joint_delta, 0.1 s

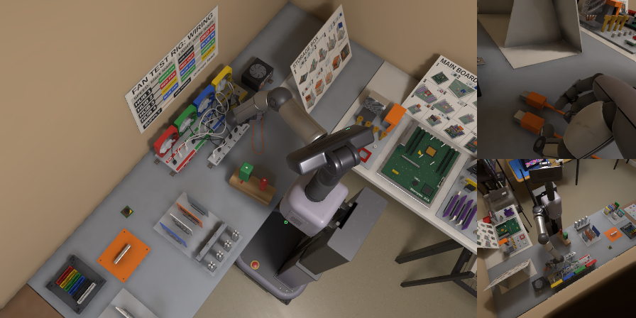R joints 96 18 21 75 97 75 30, 480 -330 831, 33 -51 -79, -83 -55 0, 12, tips 14 22 91, 15 57 92, 5 36 63, -8 34 55. Torso joints 830. Base. Camera 73 456 2443, 19 -31 -93, -79 -61 5

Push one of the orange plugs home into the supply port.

R441493504413504491469499t500500500m500500500r500500500 B500500500
